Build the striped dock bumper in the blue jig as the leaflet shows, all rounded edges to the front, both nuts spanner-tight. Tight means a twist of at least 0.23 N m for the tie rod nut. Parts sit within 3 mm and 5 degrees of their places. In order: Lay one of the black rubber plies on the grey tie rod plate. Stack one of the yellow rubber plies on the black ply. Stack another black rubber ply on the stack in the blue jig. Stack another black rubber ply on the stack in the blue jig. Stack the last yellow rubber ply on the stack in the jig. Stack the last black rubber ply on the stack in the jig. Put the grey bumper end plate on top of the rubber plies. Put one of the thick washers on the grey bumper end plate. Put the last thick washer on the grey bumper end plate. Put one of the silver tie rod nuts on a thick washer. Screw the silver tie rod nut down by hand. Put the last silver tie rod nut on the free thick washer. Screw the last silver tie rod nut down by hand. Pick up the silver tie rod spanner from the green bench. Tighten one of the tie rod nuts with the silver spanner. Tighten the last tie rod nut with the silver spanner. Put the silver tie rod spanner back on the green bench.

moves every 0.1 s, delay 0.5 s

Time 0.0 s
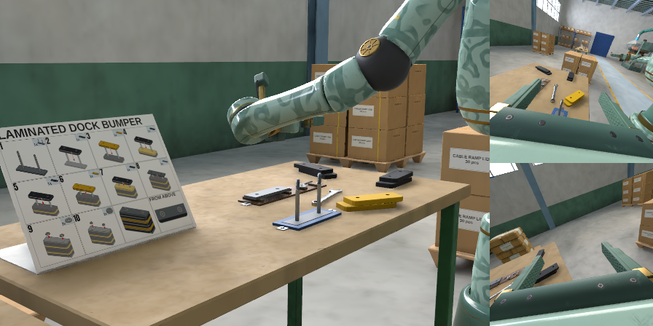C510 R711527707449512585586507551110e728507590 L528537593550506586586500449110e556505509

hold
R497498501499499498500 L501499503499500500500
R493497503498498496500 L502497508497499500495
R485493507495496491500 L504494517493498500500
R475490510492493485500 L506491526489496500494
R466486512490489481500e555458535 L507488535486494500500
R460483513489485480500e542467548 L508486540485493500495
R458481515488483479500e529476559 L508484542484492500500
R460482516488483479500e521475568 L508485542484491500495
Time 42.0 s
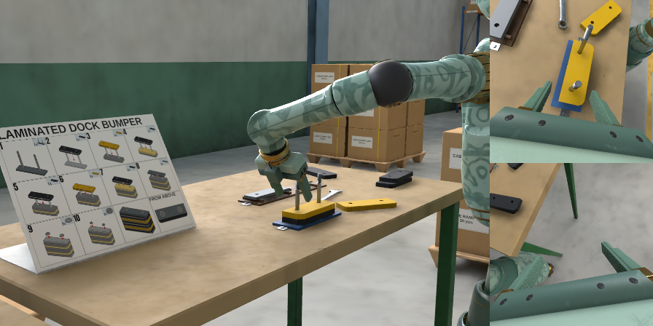C510 R701568788443582508513500599110e777535729 L528585609535582545580499440072e569515551

L505499557499489502500
L505500558499489502500
L505500557499490501500e484503536
L505499557500490501500
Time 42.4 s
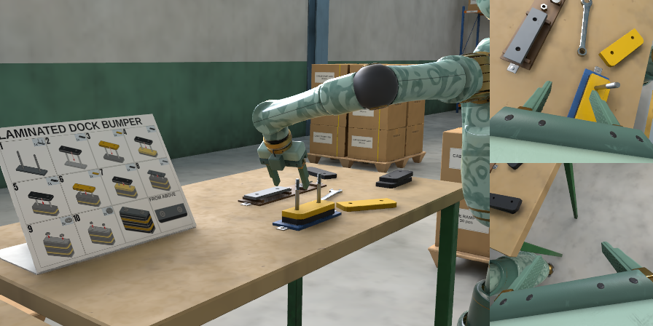C510 R701568789443582508513500599110e777535729 L529584633527585545588498452072e563517557

L505499557500489502500
L507501557500488501500
L509501557500488501500
L513501555500488501500
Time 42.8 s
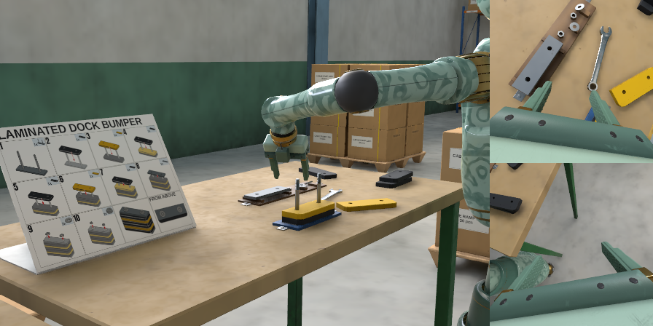C510 R701568789443582508513500599110e777535729 L530584658518587546594498467072e557520569

L516501555501488502500
L519502553501487502500
L522502552501487501503
L524503551502487501500
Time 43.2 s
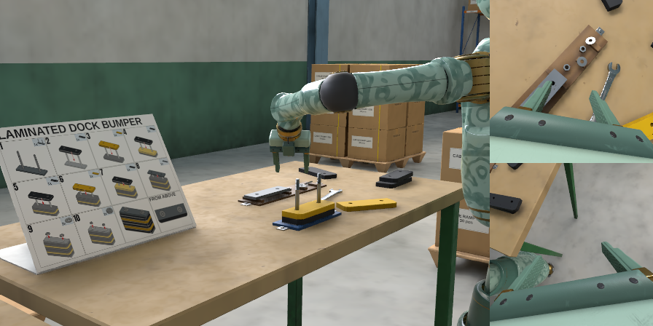C510 R701568789443582508513500599110e777535729 L533584682510587548598499483072e551521586

L526503550502486501500
L527503549503486501500
L527503549503487501500
L527503549503487501500
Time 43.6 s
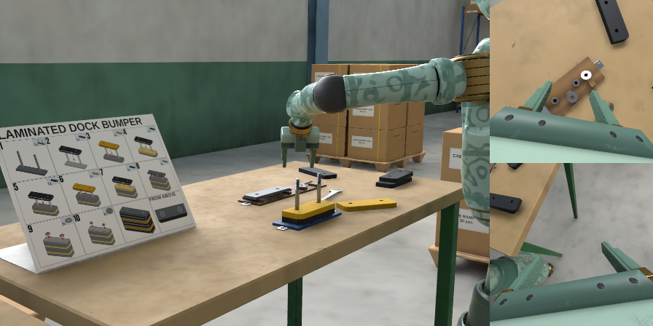C510 R701568789443582508513500599110e777535729 L539585705499587549600500501073e549523606

L528503549503487501503
L526503547504487502500
L525503543504488502500
L520502534503491501500
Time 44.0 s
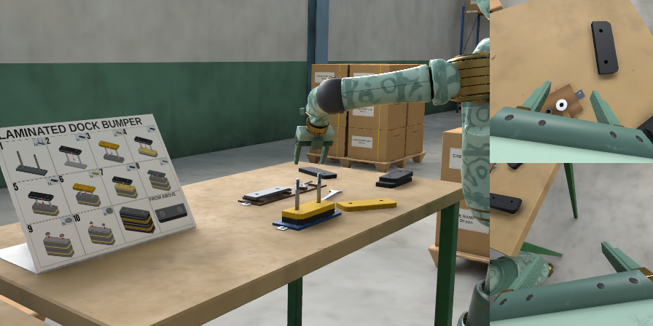C510 R701568789443582508513500599110e777535729 L550586727489586550598501521075e553526626

L513501523502494501500
L506501511502496501500
L502501503
L500500500500500500500
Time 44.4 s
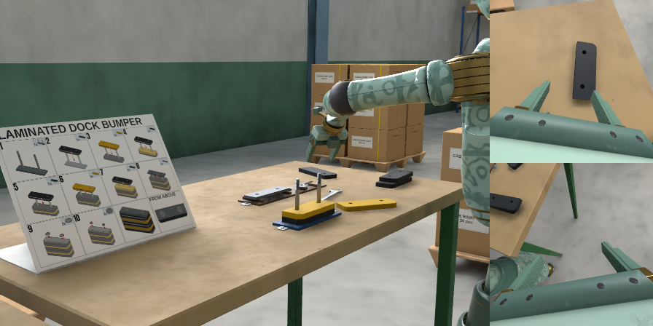C510 R701568789443582508513500599110e777535729 L561587748478583551592500539078e564528647

hold
hold
hold
hold
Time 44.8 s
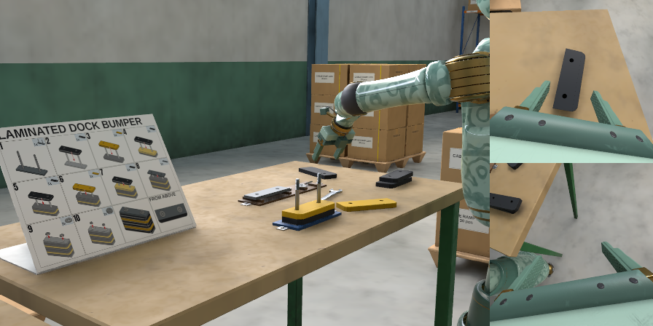C510 R701568789443582507513500599110e777535729 L566588757473582551588500547078e573530658

hold
hold
L499499499
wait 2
L500501500
L500505501
L499510503
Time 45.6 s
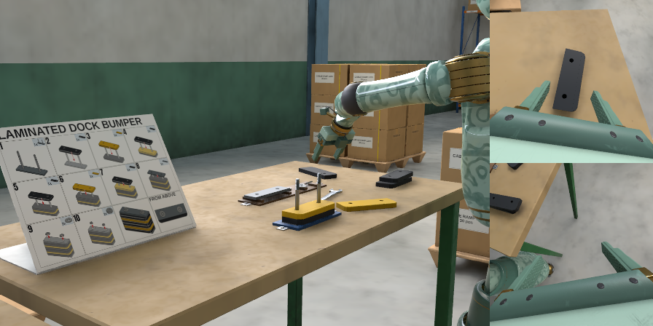C510 R701568789443582508513500599110e777535729 L566588757473582551589500546078e574530658

L497517505
L496523505500499500500
L497522504
L499517502
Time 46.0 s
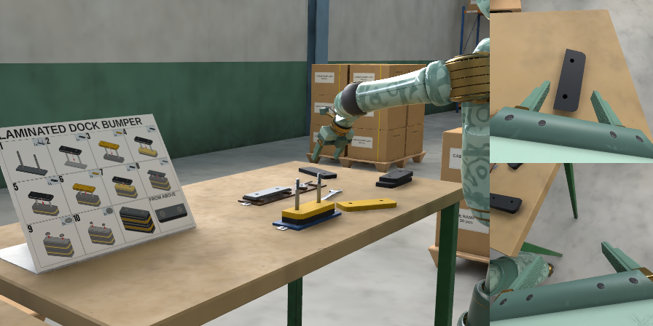C510 R701568789443582508513500599110e777535729 L565588757473582551589500546078e573530658

L499512500
L500510500
L500505500
hold
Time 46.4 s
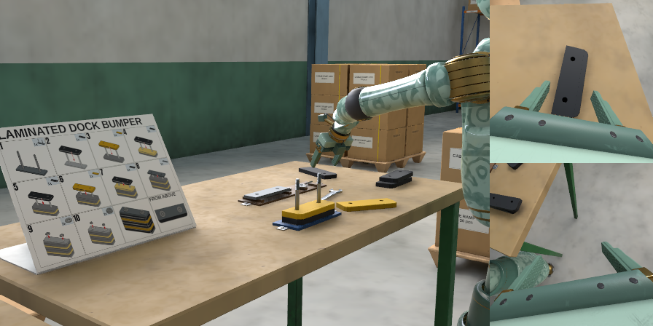C510 R701568789443582508513500599110e777535729 L564595759473582550588500547078e578534660

L500500499
hold
L500500499500500500471
hold
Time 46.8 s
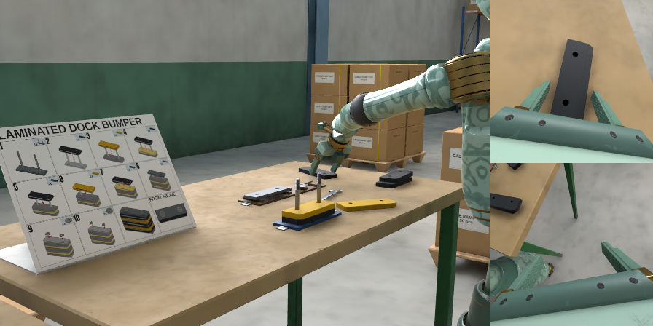C510 R701568789443582508513500599110e777535729 L564601759473582550588500547078e581538662

hold
hold
L500498500
L500492500
L499485498500501500493
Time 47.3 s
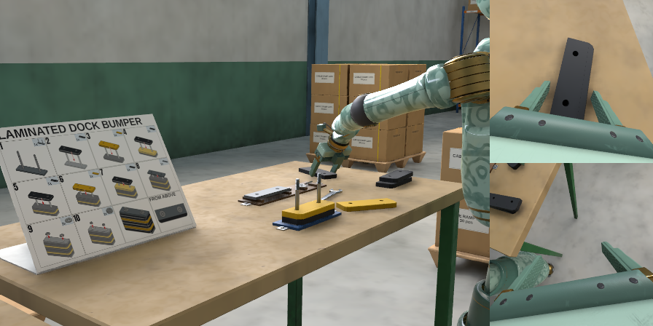C510 R701568789443582507513500599110e777535729 L564602759473582550588500547078e581538661

L497479486499503500500
L495476472498506500500
L491477459497509499500e457480461
L490479451497511499500
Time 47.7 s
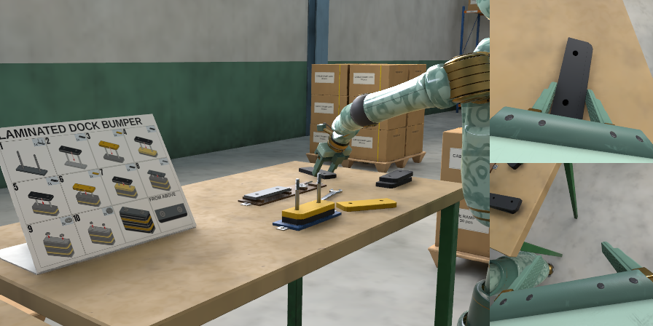C510 R701568789443582507513500599110e777535729 L564602759473582550588500547055e581538661

L489480447497512499500
L489480447496512499500
L489480447496512499500
L490481447497513499500
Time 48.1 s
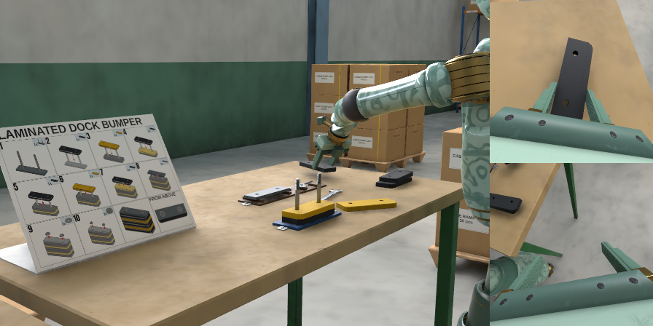C510 R701568789443582507513500599110e777535729 L563594753475583550590501543054e572533655

L489481447498513499500
L489480447498512499500
L489481447499512499500
L489482446499513499500
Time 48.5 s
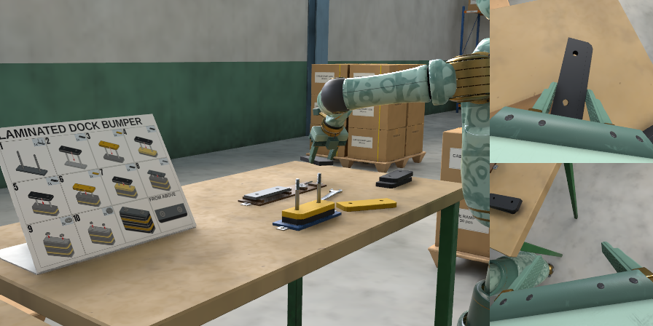C510 R701568789443582507513500599110e777536729 L558586732484585550596502527054e556525634

L489484446499513499500
L488487446499513499500
L488490445499513499500
L488492445500513499500
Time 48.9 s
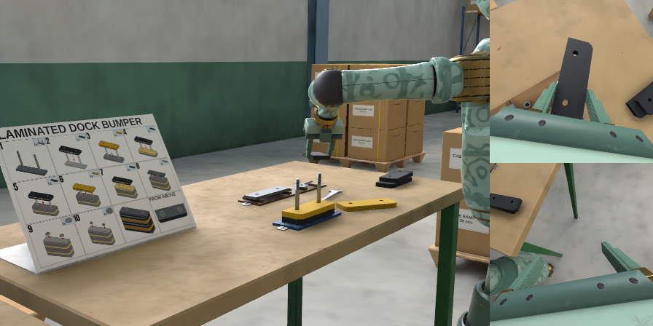C510 R701568789443582507513500599110e777536729 L554578709494587549600501509054e549520611

L488495444501513499500
L488497444501513499500
L489498444501513499500
L488499443501513499500
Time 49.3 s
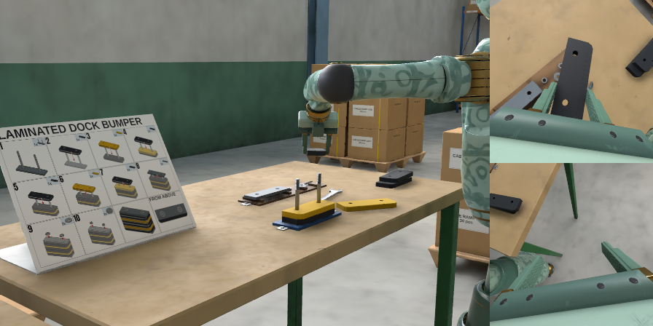C510 R701568789443582507513500599110e777536729 L550571686505587548600500490054e550516587

L488500443501513499500
L488500443502513499500
L488499443503513499500
L488499444503513499500
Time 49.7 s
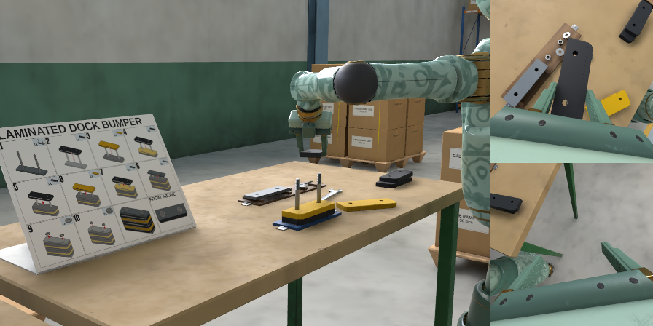C510 R701568789443582507513500599110e777536729 L545569663515587547596499471054e557515567

L489500447502512498500
L490502453502511498500e509501490
L493506468502508499500e504503494
L496508483
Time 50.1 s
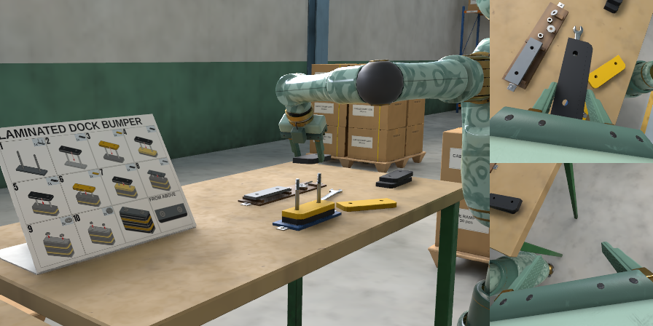C510 R701568789443582507513500599110e777536729 L540569638525585546588499453054e566515553

L499506493500501500500
hold
hold
hold
